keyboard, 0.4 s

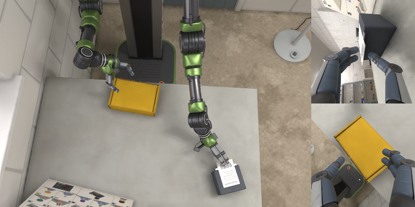R -162 1288 527, 45 81 -38, -70 5 -71, 89, tips 0 -54 146, 12 53 147, -12 52 147. L 300 1359 155, 55 16 -82, -4 99 17, 21, tips 0 20 145, 12 -18 146, -12 -19 147. Base. Camera 1435, -1 95 31, 100 1 0

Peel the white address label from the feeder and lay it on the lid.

L> x15 thumb 0 -6 0 index 0 5 0 middle 0 7 0
